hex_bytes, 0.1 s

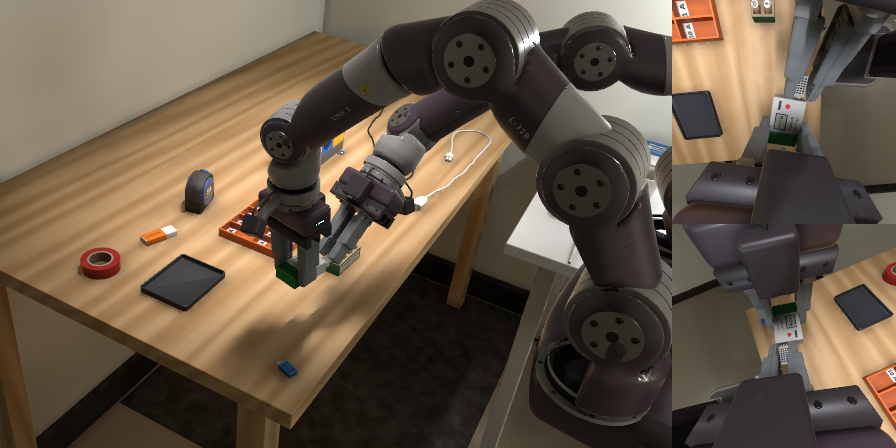R 57 607 852, -49 68 -54, -74 1 67, 14. L 6 613 810, 9 99 7, 73 -1 -68, 39. Camera 731, 6 55 83, 99 -11 0

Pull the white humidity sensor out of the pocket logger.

7D08017CB800800800E97800800800800800800B2B
